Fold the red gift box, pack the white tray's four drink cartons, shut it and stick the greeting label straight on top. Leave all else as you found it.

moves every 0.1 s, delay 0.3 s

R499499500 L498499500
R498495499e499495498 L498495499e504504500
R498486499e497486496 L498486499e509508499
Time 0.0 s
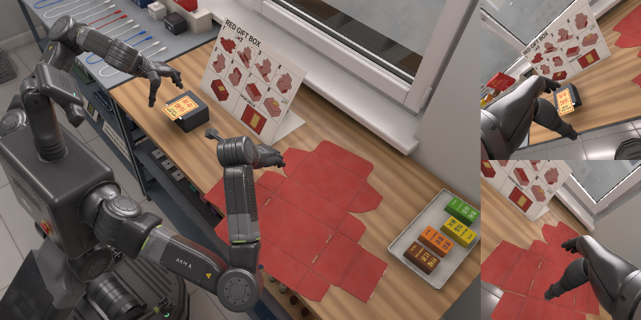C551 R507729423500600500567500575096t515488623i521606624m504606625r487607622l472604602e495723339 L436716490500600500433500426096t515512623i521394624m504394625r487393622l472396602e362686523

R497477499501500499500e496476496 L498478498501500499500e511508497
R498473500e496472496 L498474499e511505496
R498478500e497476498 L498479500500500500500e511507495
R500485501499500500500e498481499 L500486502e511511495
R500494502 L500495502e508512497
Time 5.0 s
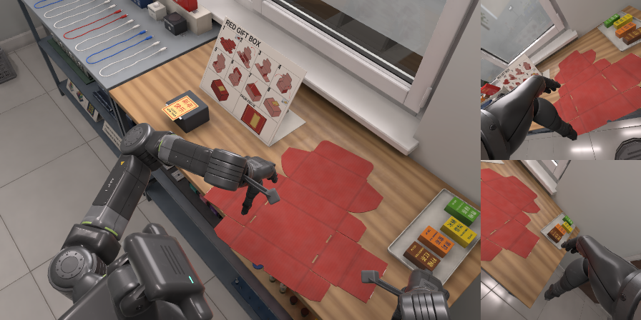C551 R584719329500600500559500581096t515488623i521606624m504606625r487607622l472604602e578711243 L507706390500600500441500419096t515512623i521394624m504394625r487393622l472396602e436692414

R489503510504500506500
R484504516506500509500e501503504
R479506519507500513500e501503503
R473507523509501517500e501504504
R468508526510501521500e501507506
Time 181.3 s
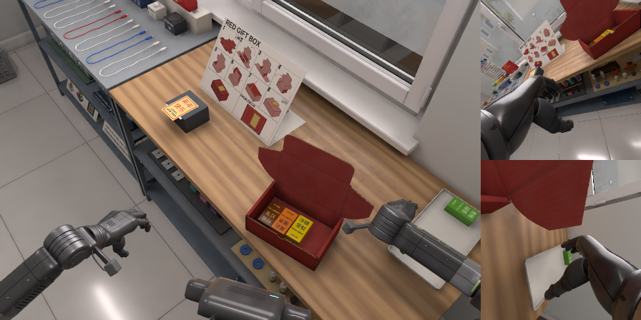C551 R608746391549587492514501599096t515488623i521605624m504607626r488607621l472604602e629697308 L428736374510598515446518418065t515493624i521414626m504414625r487413622l472410609e357707291

R552503529501479500500
R552505525501478500500
R550508522501478500500
R548509519501478501500
R546511516501478501500
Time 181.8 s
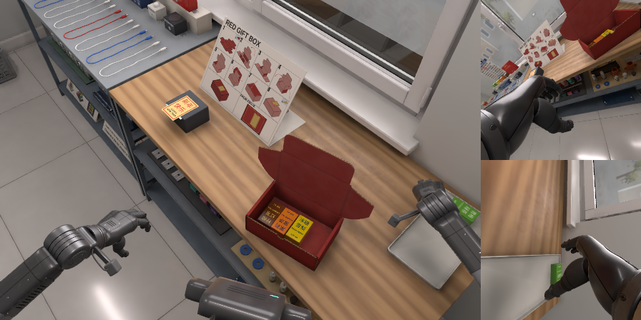C551 R632747407549587507482502598096t515488623i521605624m504607626r488607621l472605602e630700303 L428736374510598515446518418065t515493624i521414626m504414625r487413622l472410609e357707291

R544511514502478500500
R541511511502479499500
R539510509501481499500
R536510507500481499500
R528508505501484500500
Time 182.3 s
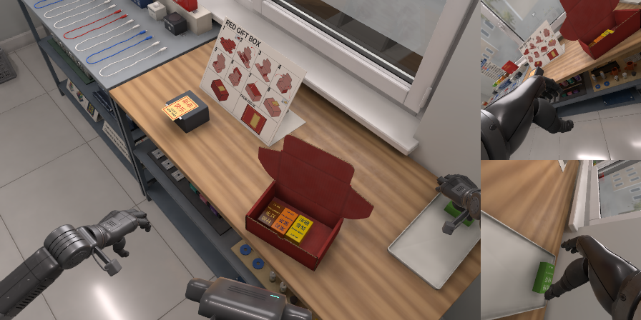C551 R652753414543587523452501588096t515488623i521605624m504607626r488607621l472605602e629699307 L428736374509598515446518418065t515493624i521414626m504414625r487413622l472410609e357707291

R514504503
R504500501
hold
hold
hold
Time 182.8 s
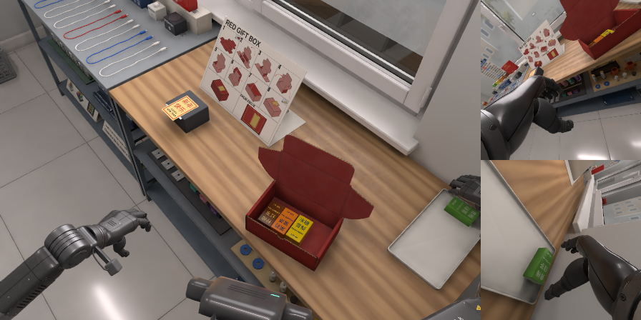C551 R665757417537587533433500575096t515488623i521605624m504607626r488607621l472605602e624701322 L428736374509598515446518418065t515493624i521414626m504414625r487413622l472410609e357707291

hold
hold
R498498499
hold
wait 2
R499511501500499500500
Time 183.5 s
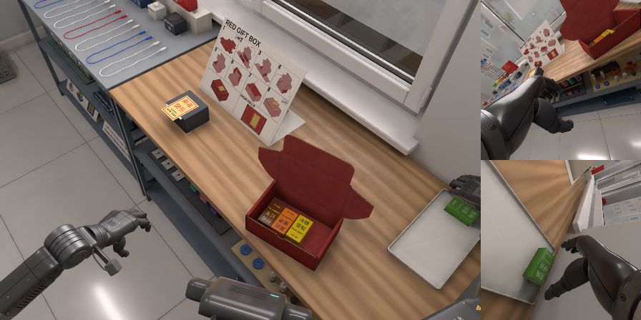C551 R665757417537587533433500575096t515488623i521605624m504607626r488607621l472605602e624701321 L428736374509598515446518418065t515493624i521414626m504414625r487413622l472410609e357707291

R500523502500498499500m500499500
R500529502
R500524501t500502501i500498501m500497500r500497500l500498501e497517507
R499518500t500505501m500499500e498516503
R499515499t500502501m500499500r500498500l500499501
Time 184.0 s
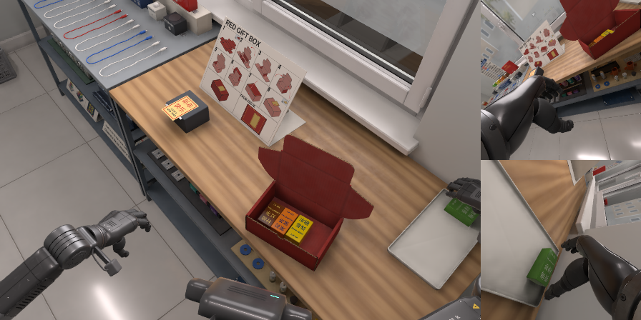C551 R665763418537587533432500574096t515488623i521605624m504606626r488607621l472605602e624703323 L428736374509598515446518418065t515493624i521414626m504414625r487413622l472410609e357707291

R500509499m500499500
Rt500499500
hold
Rt500503501i500496501m500498500r500497500l500498501
Rt500509501i500491501m500492500r500491500l500494503
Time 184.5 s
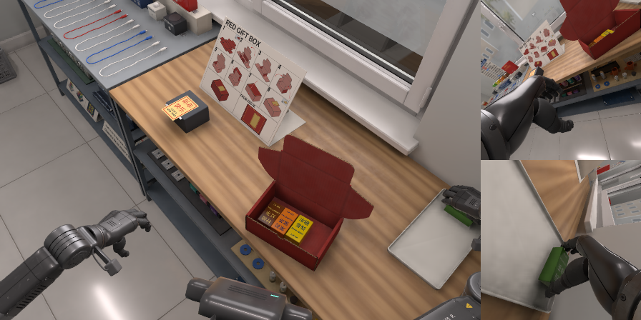C551 R665771418537587534432501574096t515491624i521604625m504604625r488604621l472603603e622709325 L428736374509598515446518418065t515493624i521414626m504414625r487413622l472410609e357707291

Rt500512500i500488500m500488500r500488500l500492504
Rt500510500i500490500m500488500r500489500
Rt499500500i500502500m500502500r500498500
Rt499509502i500499501m500502500
Rt500518503i499494502m500499500
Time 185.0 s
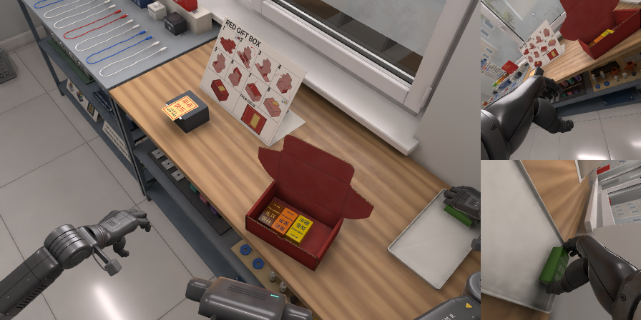C551 R665771418537587534432501574082t516498624i521595625m504595625r488593621l472596606e622709325 L428736374509598515446518418065t515493624i521414626m504414625r487413622l472410609e357707291

Rt500518502i499491502m500496500
Rt501517501i499488501m500493500r500499500l500499500
R499495500i500487501
R499490500
R499474499
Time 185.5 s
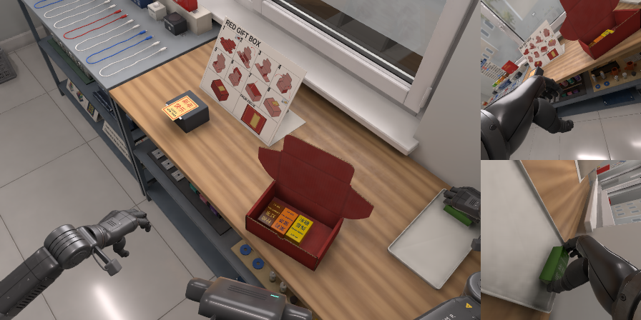C551 R665771418537587534432501574082t515501626i521597626m504597625r488593621l472594607e622709325 L428736374509598515446518418065t515493624i521414626m504414625r487413622l472410609e357707291

R496459499500500501500
R482452500498503504500
R465456501495507507500
R451465501493510510500
R446473500492512512500
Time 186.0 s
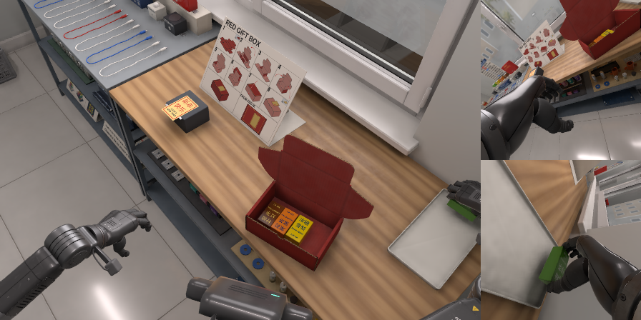C551 R663759418536587533433500574081t516500625i521595626m504596625r488592621l472593607e624704322 L428736374509598515446518418065t515493624i521414626m504414625r487413622l472410609e357707291

R442480498491512512500
R441484495492512512500
R442488487493511511500
R445492479495510510500
R448495470496508508500
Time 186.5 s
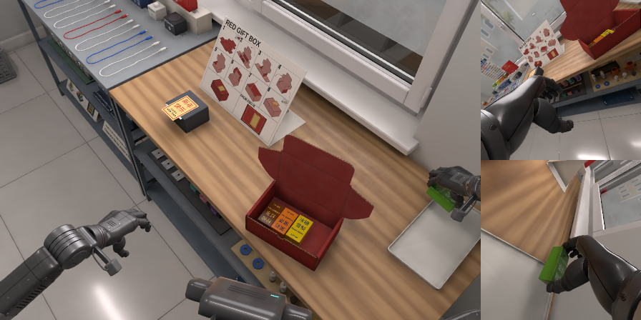C551 R638747417525596515447500585081t516500625i521595626m504596625r488592621l472593607e627699315 L428736374509598515446518418065t515493624i521414626m504414625r487413622l472410609e357707291

R451498463497507506500
R454498459498505505500
R455499456498504505500
R456499456498504505500
R457499455498504504500e502511469 Le500500499
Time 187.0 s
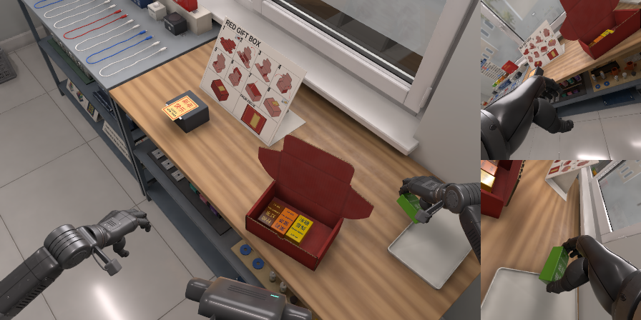C551 R616746404516599507458500591081t516500625i521595626m504596625r488592621l472593607e630700305 L428736374509598515446518418065t515493624i521414626m504414625r487413622l472410609e357707291

R457499456498504503500t499517501
R456499458498504503500
R453499464498507503500
R451499472499511502500
R455499488499515499500
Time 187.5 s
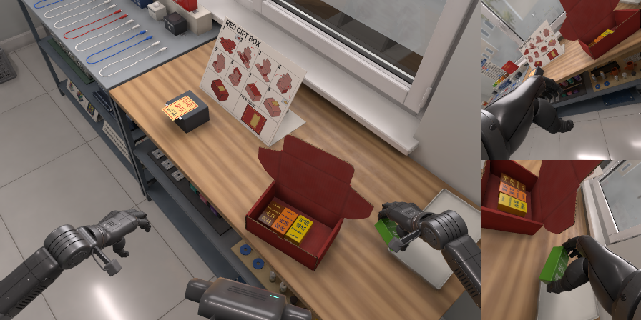C551 R593745381510599504465500594081t515500625i521595626m504596625r488592621l472593607e631705287 L428736374510598515446518418065t515493624i521414626m504414625r487413622l472410609e357707291

R461499501500518497500
R467499510500519495500
R469499513500520494500
R471498514500520492500e484478572
R472498514499520492500t501517501
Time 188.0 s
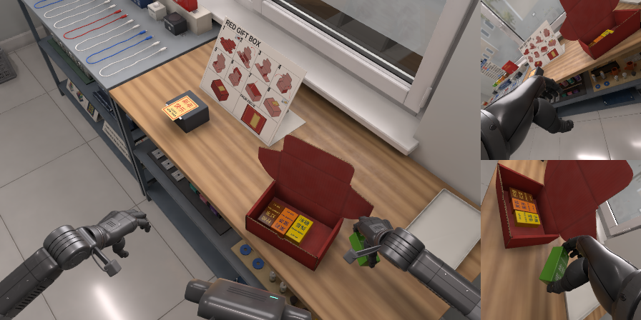C551 R575745374512599501486501599081t515500625i521595626m504596625r488592621l472593607e631703293 L428736373509598515446518418065t515493624i521414626m504414625r487413622l472410609e357707291

R473498515499520491500
R473499515499520491500
R474500517498519490500
R475500518497518490500e451482557
R476501520496518489500e446474551
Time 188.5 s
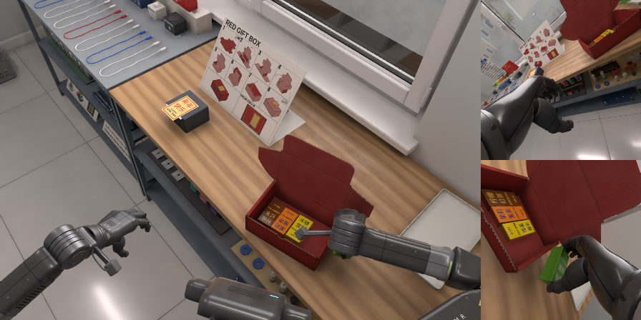C551 R561745381525597494522501598081t515500625i521595626m504596625r488592621l472593607e618692332 L428736374509598515446518418065t515493624i521414626m504414625r487413622l472410609e357707291

R477501520495517489500e443471544
R479502521494517489500e441472536 Le500498500
R482502521494515490500e443478529
R489502514497511493500e461487518
R496499506e482494507
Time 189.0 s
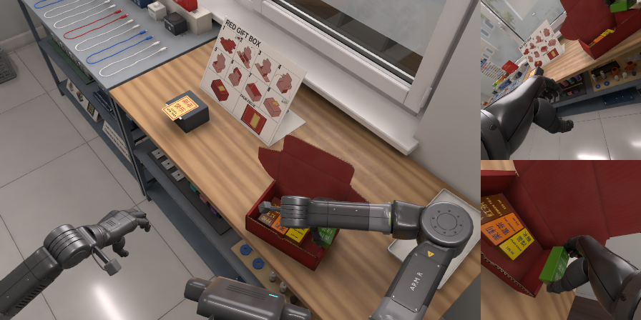C551 R551746389537591480547501589081t515500625i521595626m504596625r488592621l472593607e598684352 L428736374509598515446518418065t515493624i521414626m504414625r487413622l472410609e357706291

hold
R502498498500499500500
R501499499
hold
R501507501e497499501
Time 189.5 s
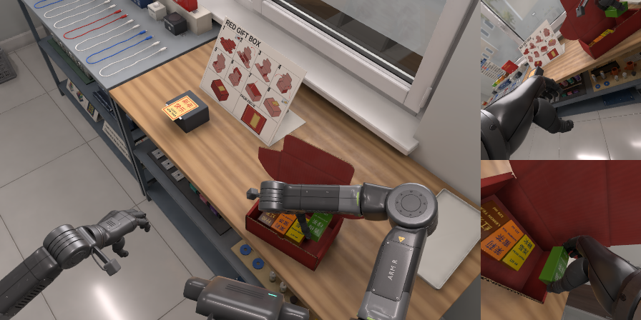C551 R547746393541587471557500582081t515500625i521595626m504596625r488592621l472593607e583678359 L428736374510598515446518418065t515493624i521414626m504414625r487413622l472410609e357706291

R504520501e494498502
R505531501e494506505
R503536501e493515507
R501536500e494518508
R501533499
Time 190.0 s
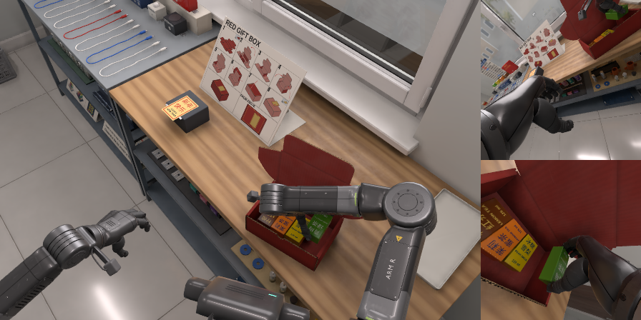C551 R548753394541586471557500582081t515500625i521595626m504596625r488592621l472593607e581678360 L427736374510598515446518418065t515493624i521414626m504414625r487413622l472410609e357706291

R501526499
R501518499
R500513499
R500510499e500510502
R501509499t501508501i499494501m500497500e503511501
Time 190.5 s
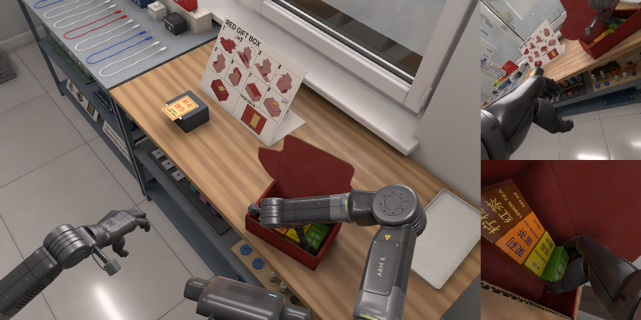C551 R548768394541586471557500582081t515500625i521595626m504596625r488592621l472593607e579686363 L427736374510598515446518418065t515493624i521414626m504414625r487413622l472410609e357706291

Rt500501500i500499500m500499500
Rt500499500i500501500m500501500r500501500l500501500
Rt500499500i500502500m500502500r500502500l500502499
Rt500499500i500502500m500503500r500503500l500503499
Rl500502499
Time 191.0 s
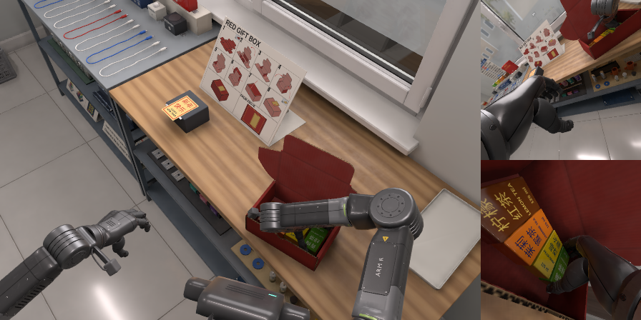C551 R548771394541587471557500582084t516498625i521597626m504597625r488593621l472594607e579689364 L427736374510598515446518418065t515493624i521414626m504414625r487413622l472410609e357706291

Ri500501500
hold
R500497499l500499500
R500493499l500501500
R500479499l500501500
R501460499t500499500m500502500r500504500l500502499
R501444499t500498500i500501500m500501500r500506500l500503499
R500438499500499501500t500497500m500501500l500504498e509465486
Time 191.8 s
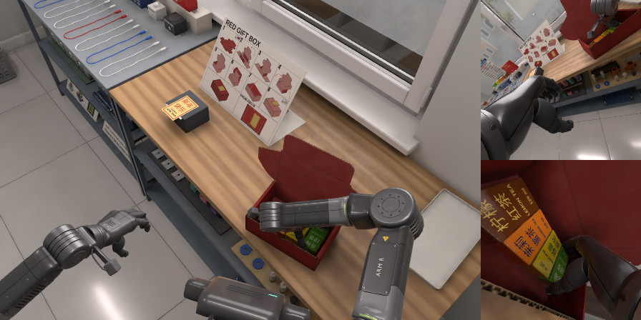C551 R548770394541586471557500582087t515497625i521599626m504599625r488595621l472597606e579689364 L427736374510598515446518418065t515493624i521414626m504414625r487413622l472410609e357706291

R495443498501496503500t500501500i500499500r500499500l500502499
R489455497502492505500t500508501i500495501m500498500r500498500
R485469496503489507500t500503500i500496500m500496500r500496500l500497501
R483479496503488508500t500501499i500497500m500495500r500497500
R483485496504488509500t500500499i500498499m500495500r500495500l500498501
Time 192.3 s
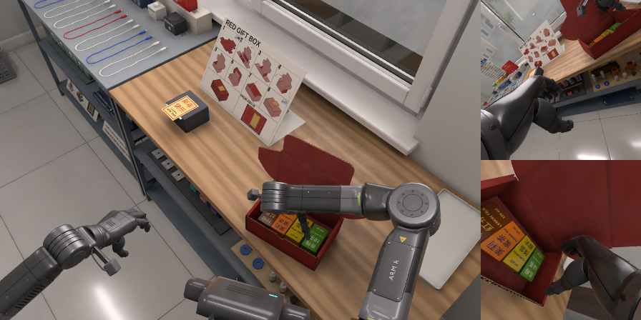C551 R546743394539588475553501585087t515497625i521598626m504600625r488599622l472598606e584674357 L427736374510598515446518418065t515493624i521414626m504414625r487413622l472410609e357706291

R483489495504488509500i500497500m500496500
R483492495504487509500t499504500i500496500m500495500r500495500l500499501
R483494496503487509500i500496500m500496500
R484496496503487509500t500504500i500496500m500495500r500495500l500497501
R484497496503487509500t500503500i500496500m500496500l500497501
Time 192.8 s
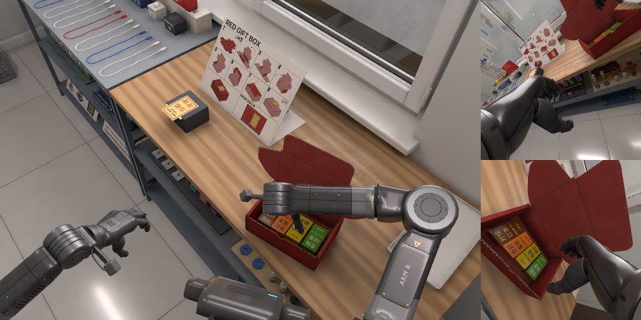C551 R537736393531594487534501594077t515501625i521593626m504593625r488593621l473593608e589672354 L427736374510598515446518418065t515493624i521414626m504414625r487413622l472410609e357706291

R487498496503490507500t500503500e508500495
R493498497502495504500i500499500m500499500
Rt500508500i500497500m500498500
R501499500t500499500i500501500m499500500
Rt500506500i500497500m500498500
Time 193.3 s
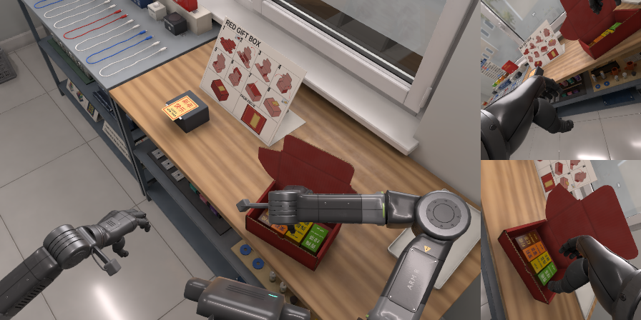C551 R530735391521598496517500599067t515505625i521587626m504587625r488588621l473589609e592672352 L428736374510598515446518418065t515493624i521414626m504414625r487413622l472410609e357706291

Rt500498500i500501500m500501500
hold
R502500499i500501500m500501500
hold
R502500499
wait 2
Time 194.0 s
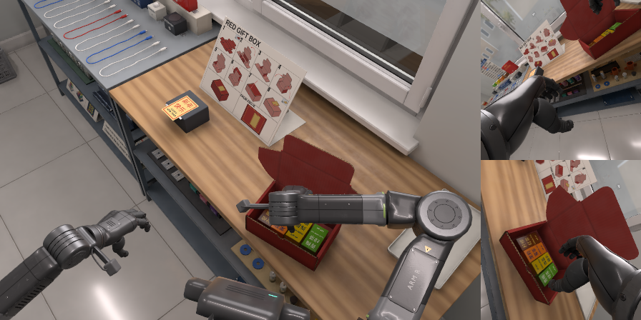C551 R530735392521598496517500599065t515507625i521587626m504587625r488588621l473589609e592672352 L427736374510598515446518418065t515493624i521414626m504414625r487413622l472410609e357706291

B500501497
B500504489
B500510477
B500517464
B500522452
B501527442
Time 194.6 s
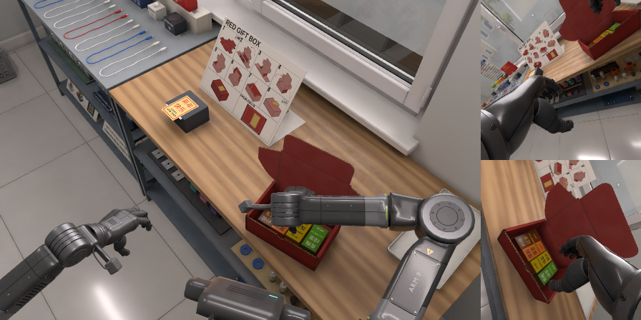C551 R532736391520598496519500598065t515507625i521587626m504587625r488588621l473589609e593673350 L429736375510598515444518419065t515493624i521414626m504414625r487413622l472410609e357706292

B501530434
B501533427
B502535422
B502537420
B502536421
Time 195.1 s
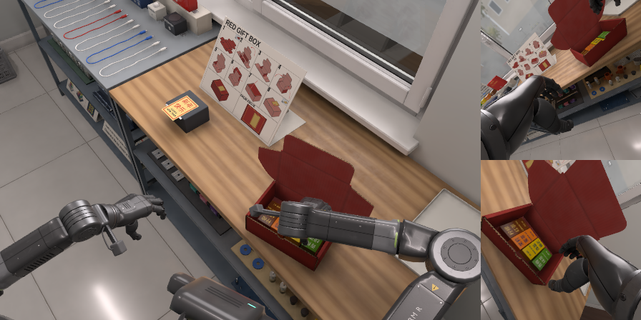C551 R541736381519598492538500593065t515507625i521587626m504587625r488588621l473589609e593672331 L436736386513598512430518431065t515493624i521414626m504414625r487413622l472410609e350706316

B502535423
B502533428
B501531434
B500526442
B500521453
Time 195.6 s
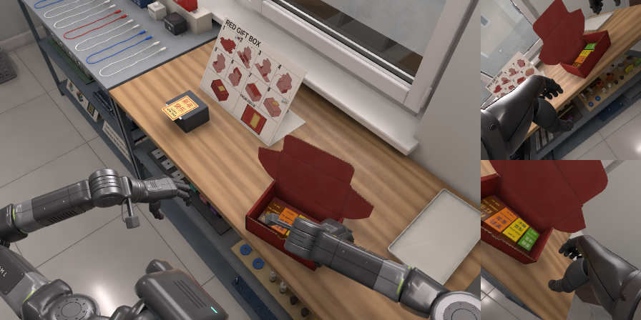C551 R551736363516598486564500576065t515507625i521587626m504587625r488588621l473589609e585673297 L453736400516598508412518456065t515493624i521414626m504414625r487413622l472410609e350706363

B500516465
B500510478
hold
hold
hold
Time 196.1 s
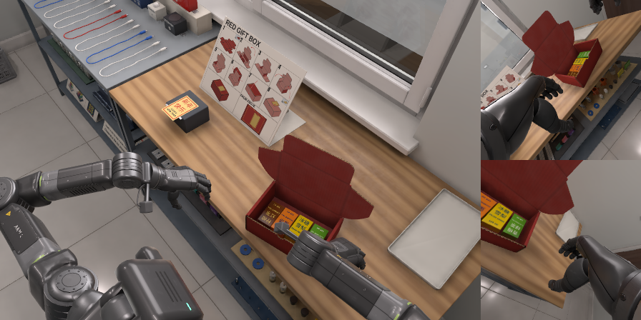C551 R554736353514598484575500566065t515507625i521587626m504587625r488588621l473589609e578673283 L462736404517598505406518470065t515493624i521414626m504414625r487413622l472410609e355706383

R507495501500492500500 L512490514504506503500 B500500499
R512490505499484500500 L522482530508512505500
R518487507499479500500 L532475539511517507500
R518488507499479499500 L533475538512517507500
R517488506499479499500 L533475535512517507500
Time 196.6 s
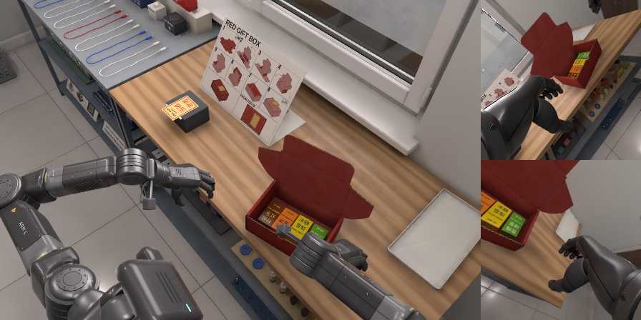C551 R555735353515598485572500569065t515507625i521587626m504587625r488588621l473589609e577673281 L465734407515599507405517475065t515493624i521414626m504414625r487413622l472410609e358707386

R515488506499479499500 L531477533512517506500
R515488507500479500500e504504480 L529479531511518505500
R514488507500478499500 L527481529510519505500
R514488508500478499500 L525485526508519504500
R513489508500478499500 L523489521506520503500e538490508
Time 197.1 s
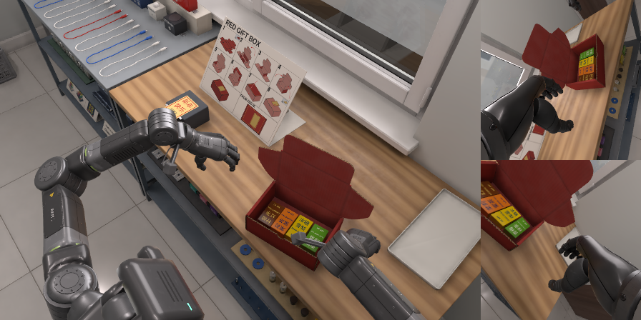C551 R564729357520597488544502590065t515507625i521587626m504587625r488588621l473589609e580675271 L480723426508597522400507505065t515493624i521414626m504414625r487413622l472410609e382709401

R512490508500479499500 L520494516505521502500
R511490508500479499500 L518496513504521501500
R511490509500479499500 L516499509503521500500
R511490509501479499500 L516499507503521499500
R511491509501478499500 L516499505503521498500
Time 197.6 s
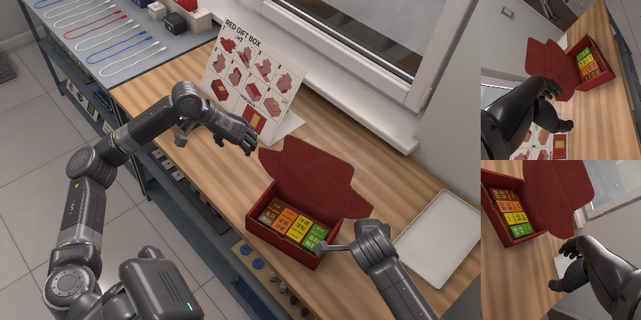C551 R570725362524597496510502599065t515507625i521587626m504587625r488588621l473589609e581678265 L492718437511595529408499538065t515493624i521414626m504414625r487413622l472410609e401705406

R510491509501478498500 L517498504503521498500
R509492510501479498500e501504505 L517499502503521497500
R509493510501479498500e500502509 L517499500503521497500
R509494510501479499500 L515500499503521496500
R509495510501478498500 L515500498503521496500
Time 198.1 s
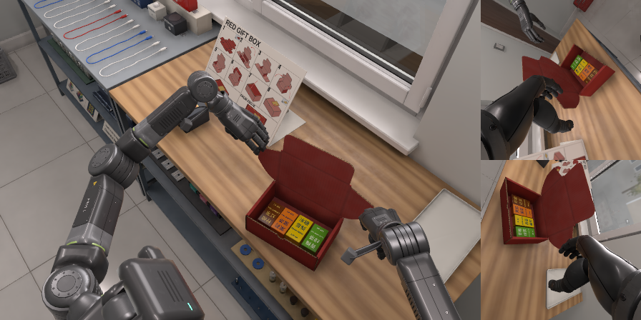C551 R575721367526596506475501597065t515507625i521587626m504587625r488588621l473589609e582681264 L500718441523594527426499567065t515493624i521414626m504414625r487413622l472410609e415703407

R508495511502478498500 L515499496502521496500
R508496510502478498500 L514499494502521496500
R507498510502479498500 L513499493502521495500
R506499511502479498500 L512499493502519495500
R503499513503479498500 L508499494501513497500
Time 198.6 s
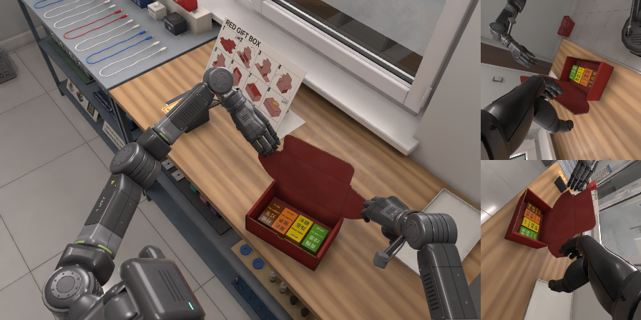C551 R580719373524596516443500582065t515507625i521587626m504587625r488588621l473589609e582683269 L509718440537591520453500588065t515493624i521414626m504414625r487413622l472410609e430700405

R500499514503479498500
R497499514503479498500
R496499515503479498500e493504530
R495499515504479498500e492502531
R493499515504479499500e490501532
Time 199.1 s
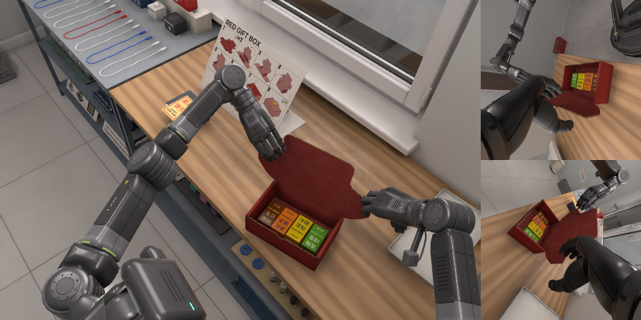C551 R582718380518594529417499555065t515507625i521587626m504587625r488588621l473589609e581688281 L514718438545588512474500597065t515493624i521414626m504414625r487413622l472410609e441695401

R492500515504479499500
R491499516504479498500
R491499516504479498500
R490499516504479498500
R490499516504479499500
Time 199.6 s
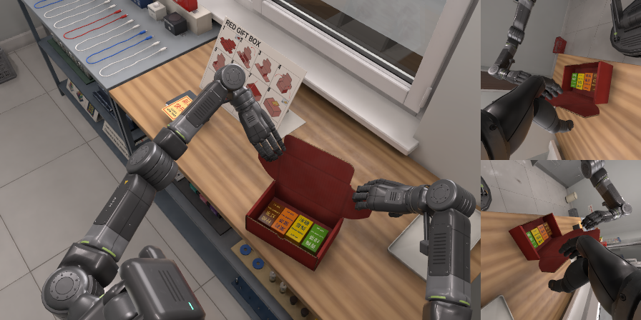C551 R579718388508591540403498523065t515507625i521587626m504587625r488588621l473589609e576689295 L513718438545588512474500596065t515493624i521414626m504414625r487413622l472410609e441695401

R490499515504481499500
R492499510503487499500
hold
hold
hold
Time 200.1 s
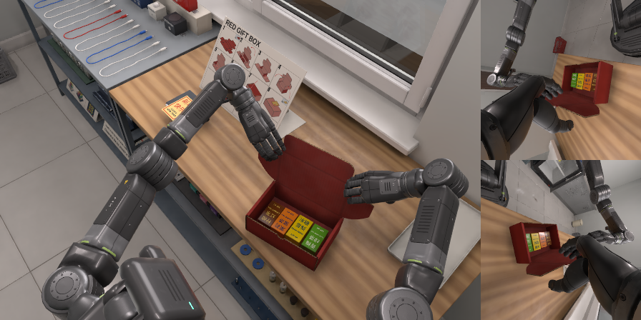C551 R575718395496589546400499493065t515507625i521587626m504587625r488588621l473589609e567689311 L513718438545588512474500596065t515493624i521414626m504414625r487413622l472410609e441695401

hold
hold
hold
R496499499 L498498498
hold
hold
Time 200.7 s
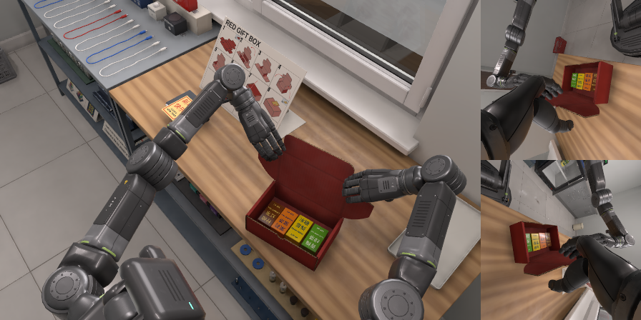C551 R574718396495588546400500491065t515507625i521587626m504587625r488588621l473589609e564689314 L513718438545588512474500596065t515493624i521414626m504414625r487413622l472410609e441695401

hold
R497512500 L500512498
R496525501 L502525497
R496534502 L503534497
R497531503t500501500i500498500m500497500r500497500l500498500 L504531498t500497500i500501500m500502500r500502500l500503500
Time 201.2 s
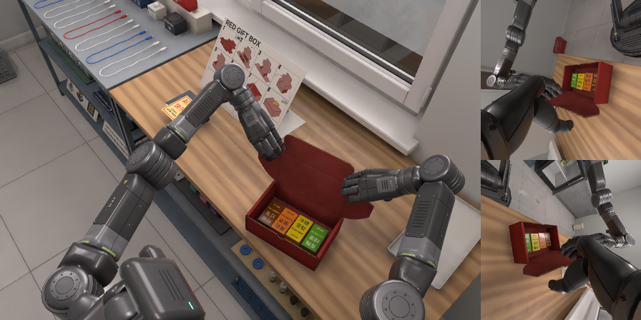C551 R573718396496588546400500491065t515507625i521587626m504587625r488588621l473589609e564689314 L513718438545588512474500596065t515493624i521414626m504414625r487413622l472410609e441695401

R497520501t500503500i500499500m500499500 L502520498t500496500m500501500e498509500
R497508498t501512500i500494500m500497500r500495500l500496500 L499508497t500488500i500505500m500503500r500505500l500505500
Rt500503500i500497500m500496500 Lt500501500i500503500m500504500l500503500
R497499496t500503500i500496500m500495500r500495500l500495500 L498499496t500503500i500504500m500505500r500505500l500504500
Rt500499500i500500499m500498500r500496500 L498500497t500499500i500501500m500501500
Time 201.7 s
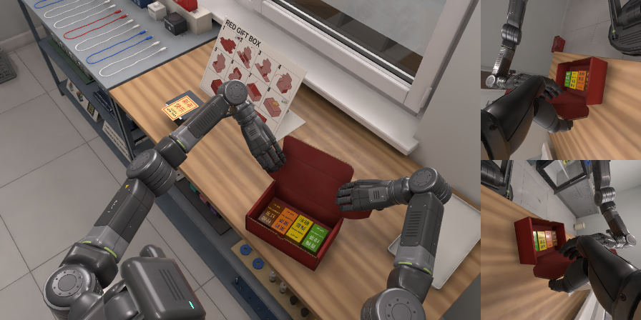C551 R572731398495589546400500491061t515509625i521586626m504586626r488585621l473587609e566696312 L515731437545589512474500596061t515491624i521414626m504415625r487415622l472414609e439704402

R498499498t500508499i500496500r500496500l500496500e499497499 Lt501488499i500504499m500501499r500503500l500503500
R498499498t501520497i500491499m500497499 L498499498t500499500i500502500m500503500r500502500l500502500
R498498497t502532492i500483498m500492498r500498500 L498498497t500502500i500505500m500505500r500505500l500505500
R498499497t503531490i500484497m500491498 Li500505500r500505500l500505500
R497499497t503524491i499486497m500491499r500498500l499498500 L498498497i500505500m500505500r500505500l500501500
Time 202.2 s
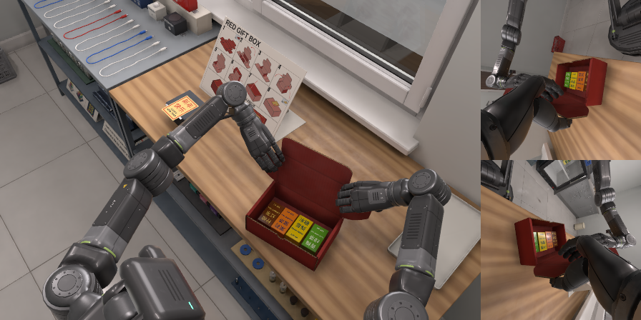C551 R572731397496588546400500491044t515521624i521578625m504581625r488578622l473580609e568696311 L514731437545588512474500596048t515483624i521421625m504419625r488421622l472419609e437704403

R497498497t502516494i499490498m500490499r500493500l499498500 L498499497i500505500m500505500r500504500
R497498497t500507498i500494499r500489500 L497499497i500505500m500505500r500505500l500498500
R497498497t500504500i500496500m500494500r500489500l500497500 L497499497i500505500m500505500r500504500
R497498497t500504500i500497500m500496500r500497499 L497499497i500505500m500505500r500505500
Rr500497499 L498499497i500505500m500505500r500504500
